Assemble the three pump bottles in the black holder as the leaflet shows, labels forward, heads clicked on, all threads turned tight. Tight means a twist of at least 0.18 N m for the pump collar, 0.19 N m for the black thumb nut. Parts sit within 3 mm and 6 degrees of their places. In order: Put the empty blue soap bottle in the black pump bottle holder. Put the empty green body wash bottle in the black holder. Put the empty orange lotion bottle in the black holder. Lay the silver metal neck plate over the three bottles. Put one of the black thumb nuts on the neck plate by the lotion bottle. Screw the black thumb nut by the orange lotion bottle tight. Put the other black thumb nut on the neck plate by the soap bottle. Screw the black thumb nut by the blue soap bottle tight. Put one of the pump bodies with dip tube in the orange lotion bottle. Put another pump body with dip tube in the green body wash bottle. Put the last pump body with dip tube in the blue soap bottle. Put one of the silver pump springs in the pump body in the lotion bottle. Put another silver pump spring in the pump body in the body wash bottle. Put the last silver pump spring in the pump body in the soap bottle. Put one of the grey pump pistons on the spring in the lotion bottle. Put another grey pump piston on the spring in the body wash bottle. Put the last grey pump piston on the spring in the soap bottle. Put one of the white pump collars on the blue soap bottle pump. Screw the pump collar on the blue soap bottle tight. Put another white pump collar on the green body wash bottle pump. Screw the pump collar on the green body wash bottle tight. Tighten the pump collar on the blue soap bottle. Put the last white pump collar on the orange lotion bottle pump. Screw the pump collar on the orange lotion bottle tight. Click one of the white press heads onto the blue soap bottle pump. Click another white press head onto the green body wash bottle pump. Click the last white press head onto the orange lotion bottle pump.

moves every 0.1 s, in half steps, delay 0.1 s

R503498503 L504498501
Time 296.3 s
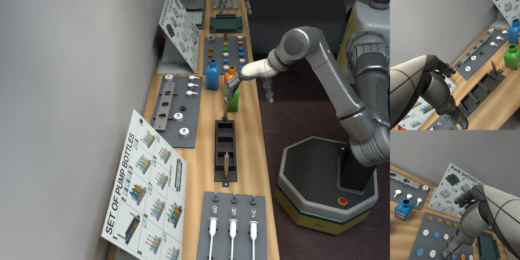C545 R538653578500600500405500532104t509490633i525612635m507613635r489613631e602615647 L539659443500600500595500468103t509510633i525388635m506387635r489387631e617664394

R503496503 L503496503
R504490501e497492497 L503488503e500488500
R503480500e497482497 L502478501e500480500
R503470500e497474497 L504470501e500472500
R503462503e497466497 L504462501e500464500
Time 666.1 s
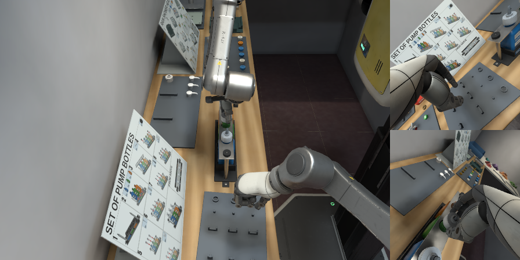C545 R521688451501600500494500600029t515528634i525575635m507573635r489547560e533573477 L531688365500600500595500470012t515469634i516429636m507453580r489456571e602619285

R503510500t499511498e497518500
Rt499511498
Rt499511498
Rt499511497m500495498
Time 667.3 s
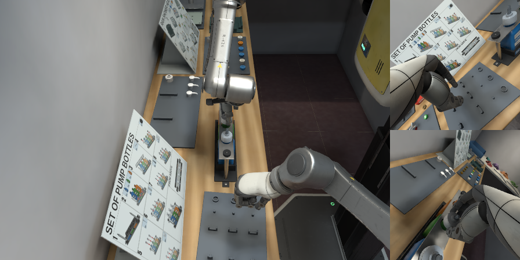C545 R521690451500600500494500600030t515528634i525575635m507573634r489547560e532574478 L531688365500600500595500470012t515469634i516429636m507453580r489456571e602619285

Rt499512497
Rt499512497m500496499
R504494501t499512497
R502490501t499512497
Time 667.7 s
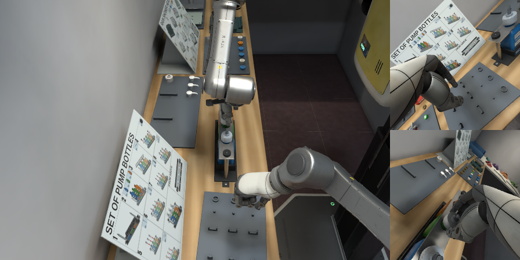C545 R521690451500600500494500600030t515528634i525574635m507573634r489547560e532574477 L531688365500600500595500470012t515469634i516429636m507453580r489456571e602619285

R502488501t499512497
R502486501t499512497
Rt499513497
R503490503t499512497
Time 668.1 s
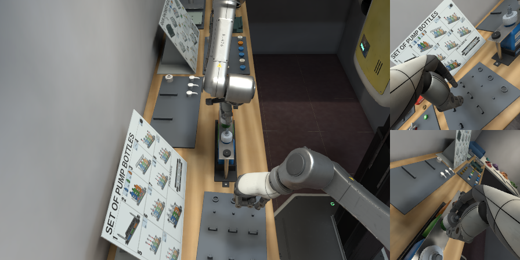C545 R521688451500600500494500600029t515528634i525574635m507573634r489547560e533573478 L531688365500600500595500470012t515469634i516429636m507453580r489456571e602619285

Rt499512497
Rt499512497
Rt499512497
Rt499512497
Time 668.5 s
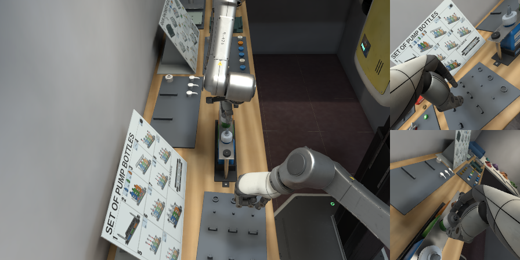C545 R521688451500600500494500600029t515528634i525574635m507573634r489547560e533572478 L531688365500600500595500470012t515469634i516429636m507453580r489456571e602619285

Rt499512497
Rt499512497
Rt499512497
R504502501t499512497
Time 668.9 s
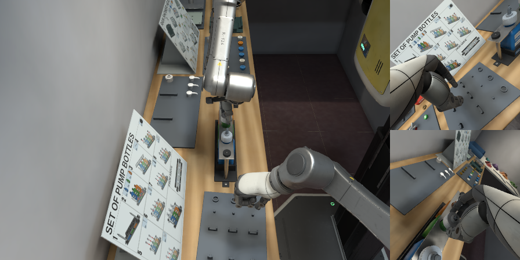C545 R521688451500600500494500600029t515528634i525574635m507573634r489547560e533572478 L531688365500600500595500470012t515469634i516429636m507453580r489456571e602619285

R503506500t499512497
R502506501t499512497
R503506503t499512497
R503506503t499512497
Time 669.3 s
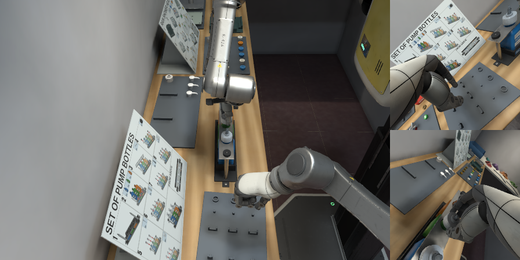C545 R521689451500600500494500600029t515528634i525574635m507573634r489547560e532573477 L531688365500600500595500470012t515469634i516429636m507453580r489456571e602619285

Rt499512497
Rt499512497
Rt499512497
Rt499512497
Rt499512497
R502500501500520500500t499514496m500495498
R502500501500562500500t499515496i499492498
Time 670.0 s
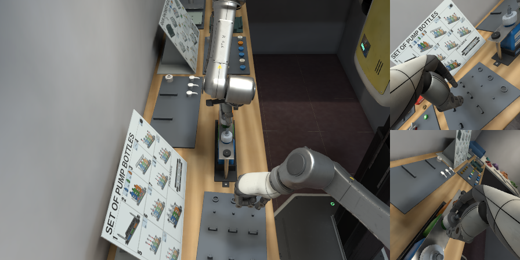C545 R521690451500600500496500600029t515528634i525574635m507573634r489547560e532575478 L531688365500600500595500470012t515469634i516429636m507453580r489456571e602619285

R500500500500594500500t499515496
R499500502500606500500t499515496
R499500502499608502500t499515496e493546552
R500500503499608502500t499515496
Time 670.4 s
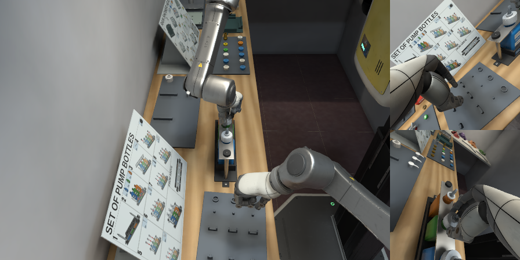C545 R521690450500600501552499585029t515528634i525575635m507573634r489547560e531583484 L531688365500600500595500470012t515469634i516429636m507453580r489456571e602619285

R500500503497608500500t499515497i499492499
R500500503497608500500t499515496e499528578
R500500503497608500500t499515496
R499500504497606500500t499514496
